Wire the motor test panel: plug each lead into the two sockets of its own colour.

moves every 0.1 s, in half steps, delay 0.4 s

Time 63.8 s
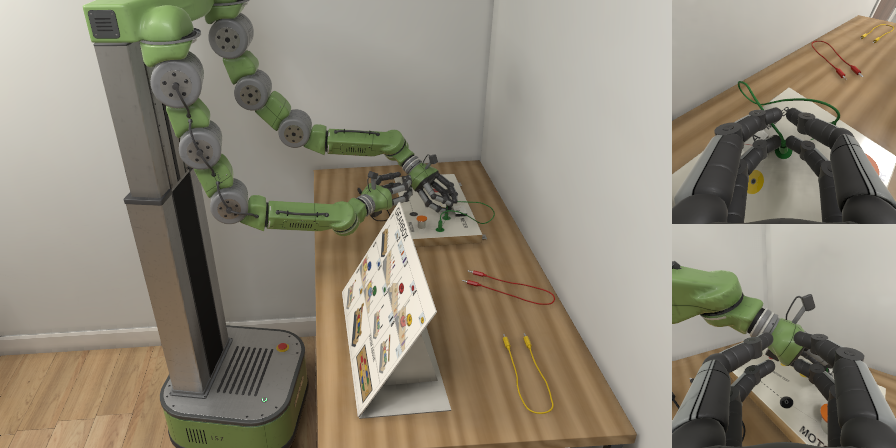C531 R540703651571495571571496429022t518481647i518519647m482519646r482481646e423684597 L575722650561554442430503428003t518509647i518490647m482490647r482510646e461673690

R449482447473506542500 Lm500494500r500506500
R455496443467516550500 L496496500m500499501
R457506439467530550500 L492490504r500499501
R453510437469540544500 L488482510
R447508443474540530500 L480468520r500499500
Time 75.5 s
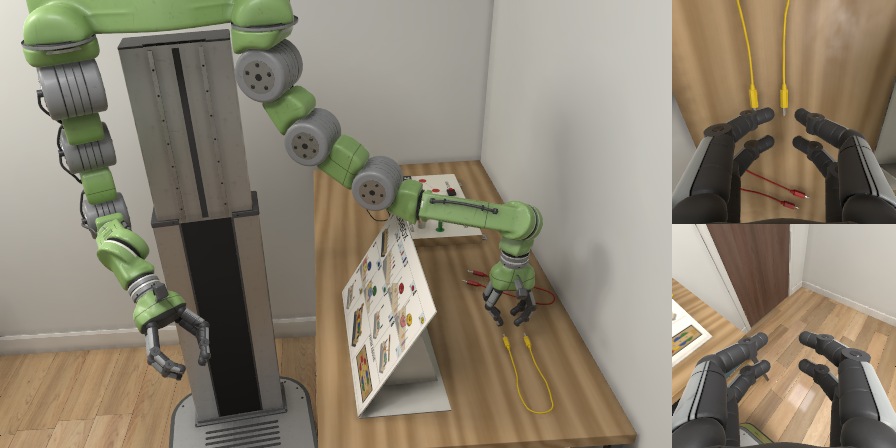C531 R427690455555557439426500433034t518475647i518525647m482525646r482475646e358671560 L589725523500600500400500503022t518519646i518481646m482481646r482519647e517649546

L498524504
L498508502
hold
hold
Lt500498500i500502500m500502500r500498500
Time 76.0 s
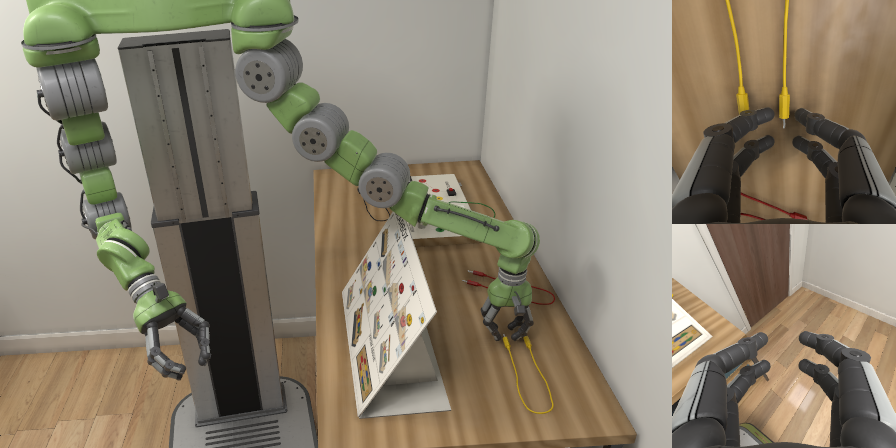C531 R427690455555557439426500433034t518475647i518525647m482525646r482475646e358671560 L589738524500600500400500501022t518519646i518481646m482481646r482519647e521647546

Lt500495500i500505500m500505500r500496500
hold
Lt500495500i500505500m500505500r500495500
Lt500495500i500505500m500505500r500495500
Lt500495500i500505500m500505500
Lt500500501i500502500m500505500r500495500
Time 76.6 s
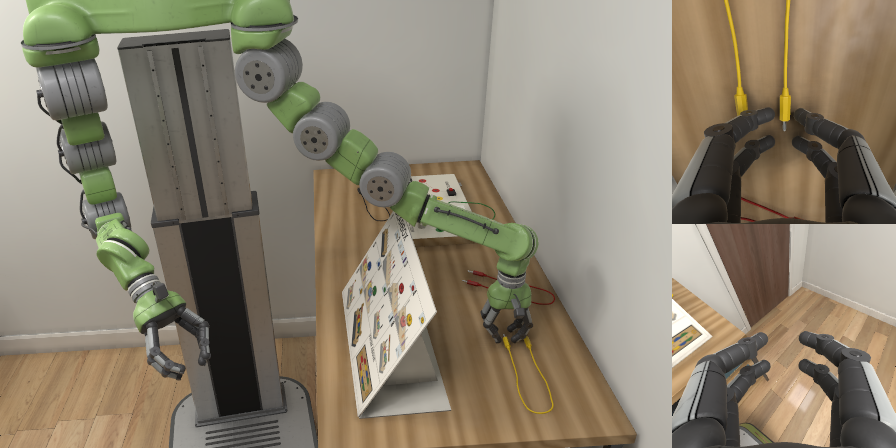C531 R427690455555557439426500433034t518475647i518525647m482525646r482475646e358671560 L589739524500600500400500500019t518517646i518483646m482483646r482517646e521646545

L496502500t500501500i500500499m500505500r500495500
Lm500505500r500495500
Lm500505500r500495500
Lt500496499i500505499m500503499r500497499
Lt500492497i500511496m500509495r500491495
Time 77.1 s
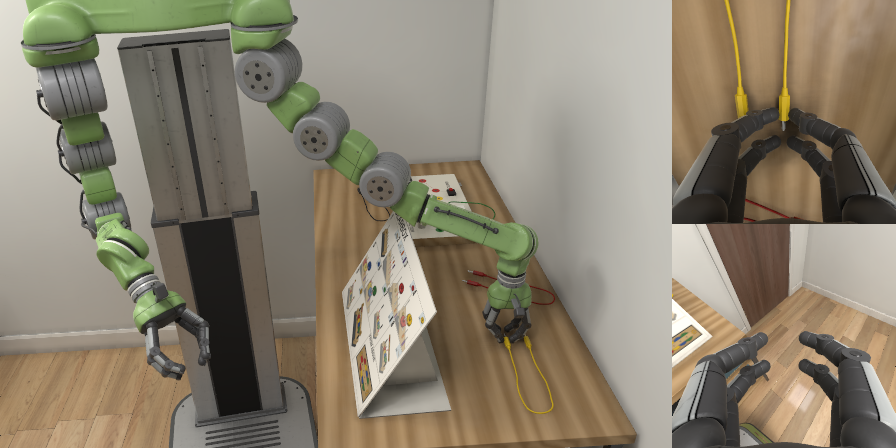C531 R427690455555557439426500433034t518475647i518525647m482525646r482475646e358671560 L589739524501600500400501500009t518512647i518487647m482490647r482511646e521646545

L496502502t500488495i500517493m500515492r500486492
Li500517493m500515492r500485492
Lt500489495r500486493
hold
hold
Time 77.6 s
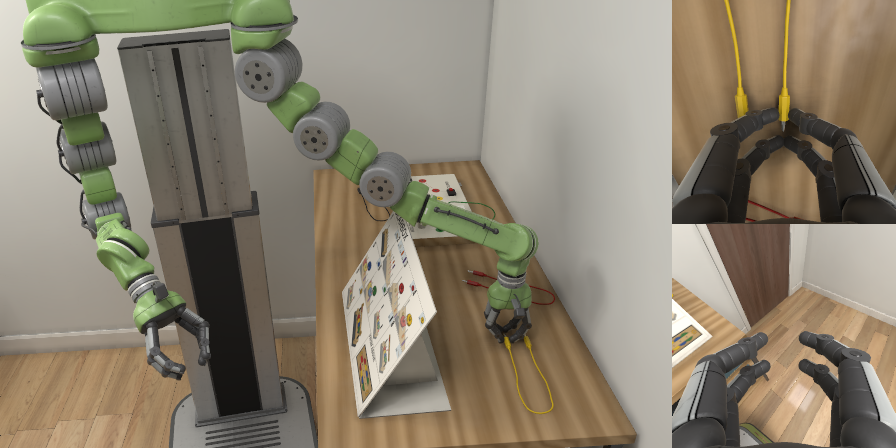C531 R427690455555557439426500433034t518475647i518525647m482525646r482475646e358671560 L589739524501600500400501500008t518511646i518487646m482494646r482506646e521646545

R482492494502504500500 L496492502
R464482484504508498500 L498480502
R440470475508510496500 L510458504496496500500
R422460471514512492500 L522436510492490502500e508494512
R414450469514508490500 L532416518486482504500e518488522
R416446469514500490500 L538402524478476504500e522482530
R422440471510488490500 L536396526470472504500
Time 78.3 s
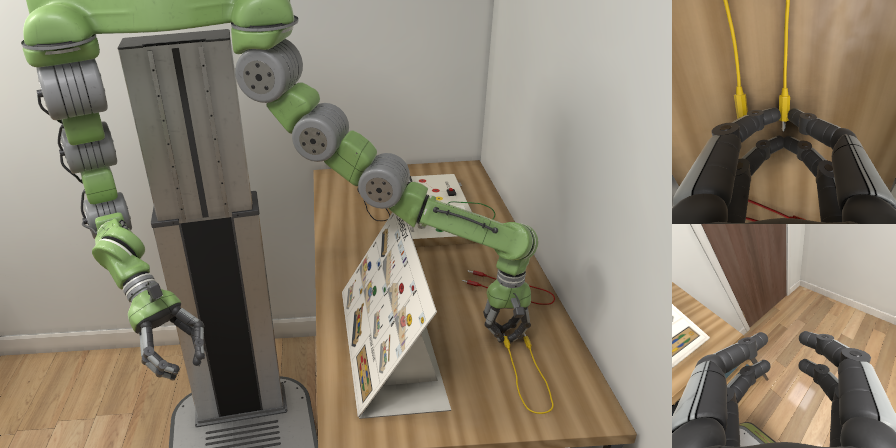C531 R424688453553558438424501435034t518475647i518525647m482525646r482475646e359671560 L589738524500600500400500500006t518511646i518489646m482495646r482506645e520647546

R428436473502480490500 L528396526464470504500
R428436475494474494500e493498414 L522396526462474502500
R428434473488470498500 L516392526460478502500
R426438471484470504500 L512390522458482501500
R426440471482472506500 L510386520458486497500
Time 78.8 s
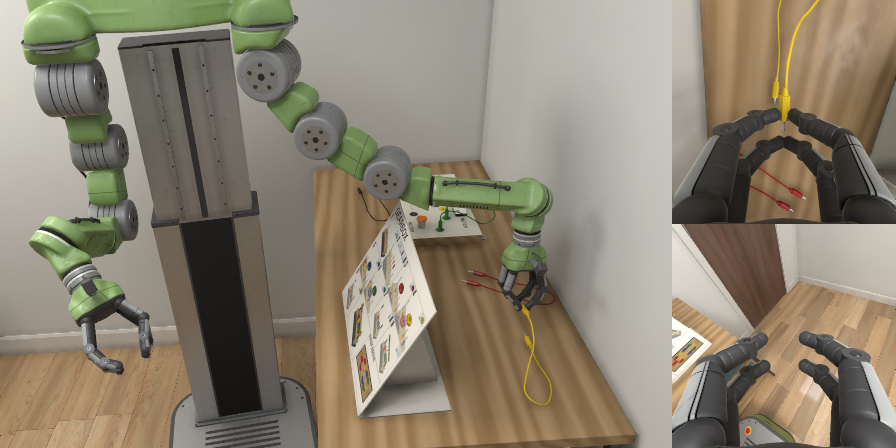C531 R404675445558560444424515437034t518475647i518525647m482525646r482475646e365670550 L598716528499599484401496483006t518511646i518489646m482495646r482506645e523645552

R430448473484480506500 L504384518458492495500
R440458475488488506500 L498380516460496492500
R456470481492494504500 L492376510462502490500
R470480486496498502500 L484374502464508488500
R482490494 L472372492468514486500
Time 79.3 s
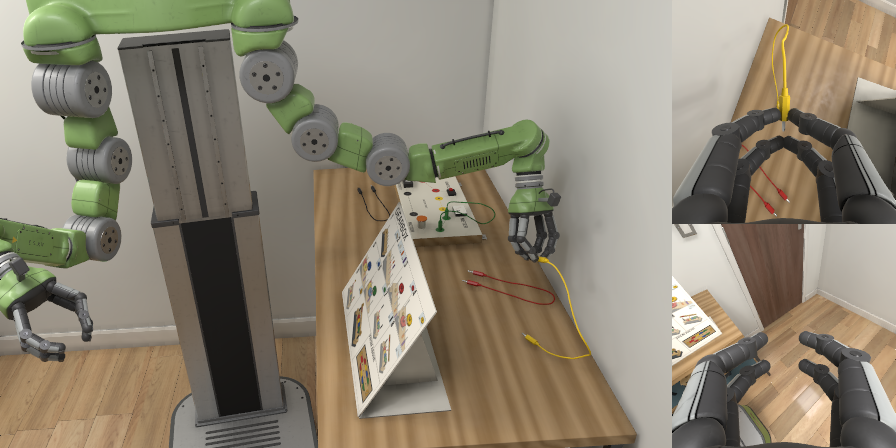C531 R385658438571554455442507419034t518475647i518525647m482525646r482475646e359667528 L603687532505586450406487468006t518511646i518489646m482495646r482506645e523642564

L462368478472518484500
L452372461474522484500
L445378447478526486500
R498500500 L439388433482530488500
L437396421486532490500
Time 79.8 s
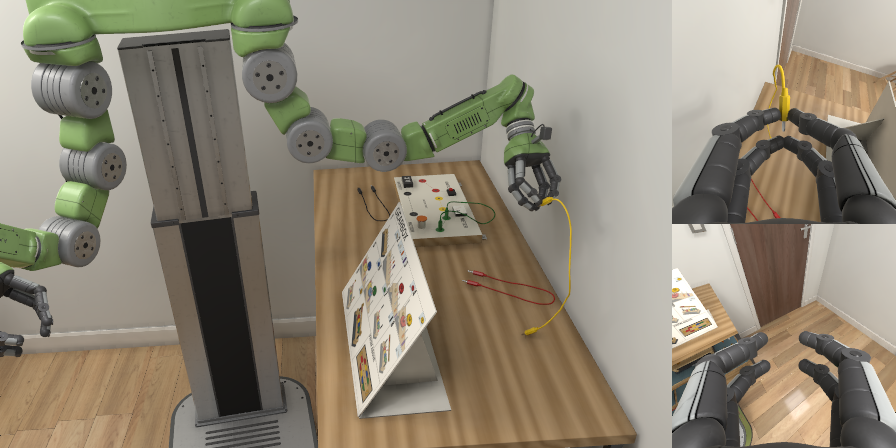C531 R375651433572553455447500415034t518475647i518525647m482525646r482475646e353662519 L600654533511565425404487475006t518511646i518489646m482495646r482506645e521637571

L441412421490530494500
L447428427492526496500
L459446442494520496500
L470462460496514498500
L484482480
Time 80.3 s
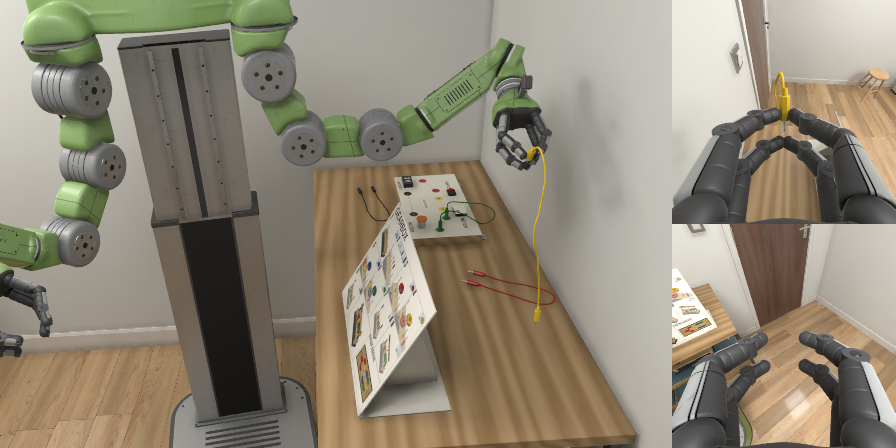C531 R375651433572553455447500415034t518475647i518525647m482525646r482475646e353662519 L586623518499550414400497499006t518511646i518489646m482495646r482506645e520629568

hold
L496498502
hold
hold
L498498502
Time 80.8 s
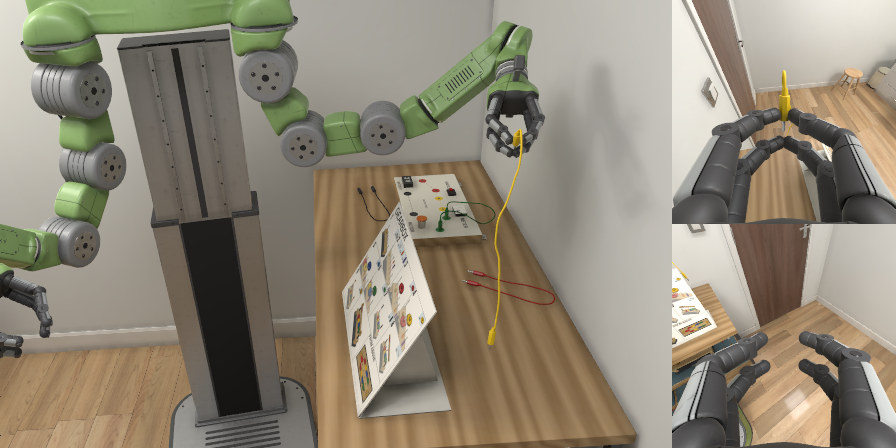C531 R375651433572553455447500415034t518475647i518525647m482525646r482475646e353662519 L577610504487547413401500515006t518511646i518489646m482495646r482506645e521623562

R496500502
R494500502
hold
hold
hold
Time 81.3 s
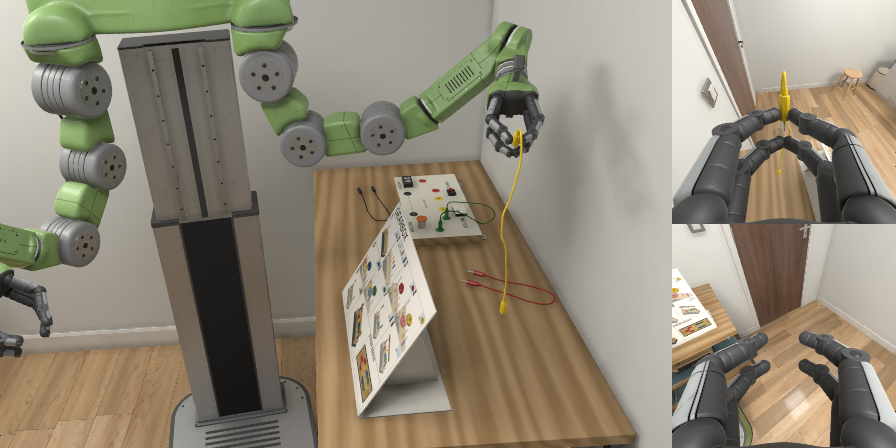C531 R375651433572553455447500415034t518475647i518525647m482525646r482475646e353662519 L577610504487547413401500515006t518511646i518489646m482495646r482506645e521623562

hold
hold
hold
B496499504
B485497517
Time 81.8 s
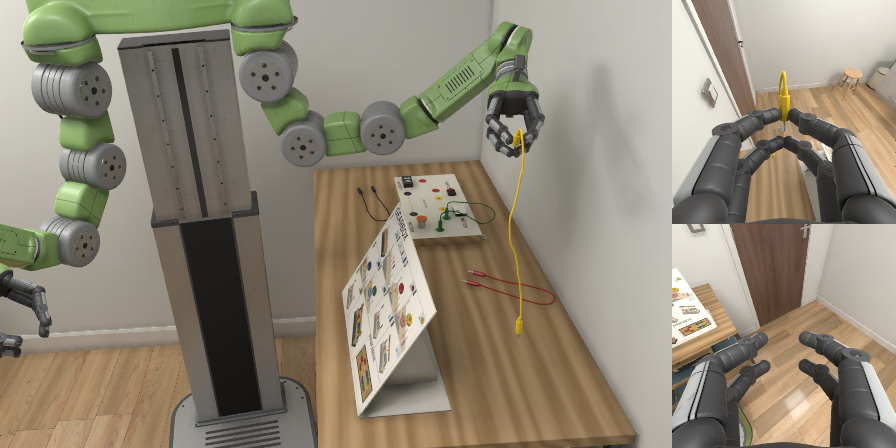C531 R374651433572553455447500415034t518475647i518525647m482525646r482475646e353662519 L577610504487547413401500515006t518511646i518489646m482495646r482506645e521623562

B470494534
B457491550
B448489560
B444488565
B446488562
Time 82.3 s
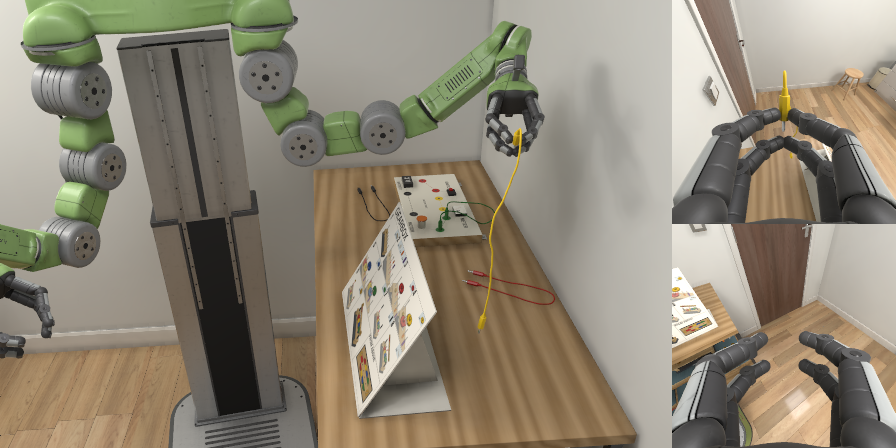C531 R376652433573553457449501414034t518475647i518525647m482525646r482475646e353662521 L578611508488547413401500513006t518511646i518489646m482495646r482506645e520623566

B454489554
B466492541
B481496524
B491499512
Lt500490496i500517492 B488502515
